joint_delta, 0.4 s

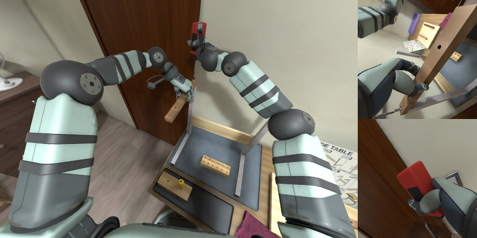R joints 98 15 112 69 29 43 -4, 731 14 662, 64 76 -10, 76 -64 4, 6, tips 17 28 100, 18 50 102, 3 44 101, -10 50 101. L joints 131 4 15 60 -50 -54 -64, 580 24 480, 28 -10 -95, 33 94 -1, 23, tips 13 -19 104, 22 -54 105, 6 -54 105, -8 -36 47. Torso joints 832. Base. Head 6 48. Camera 137 8 823, 66 6 -74, 10 -100 0

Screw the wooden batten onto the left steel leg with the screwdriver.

R501500502501504501500494t504534481i498479491m500497499r500494498 L501501502498500496502485t507452471i494525487m497524486r500500500 B500500500
